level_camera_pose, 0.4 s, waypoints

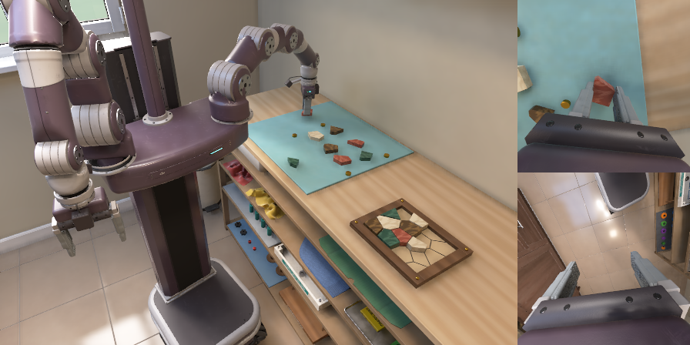R -366 577 526, 0 100 0, 92 0 39, 94. L 195 735 1427, 0 100 1, -2 -1 100, 37. Base. Camera 1645, -1 60 80, 100 2 0
R409644381500600500592500539094 L549684607500600501498499600037 B500500500

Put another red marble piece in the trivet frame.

L549678607499600500498500600032
